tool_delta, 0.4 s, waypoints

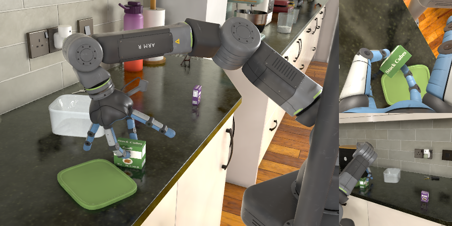R -78 425 790, 38 92 11, -21 21 -95, 41, tips 0 -29 146, 115 0 129, 0 28 146, -115 0 129. Camera 477, 2 39 92, 100 -4 0

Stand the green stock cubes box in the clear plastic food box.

R499500503500500500489t500507500i501500499m500497499r499500499
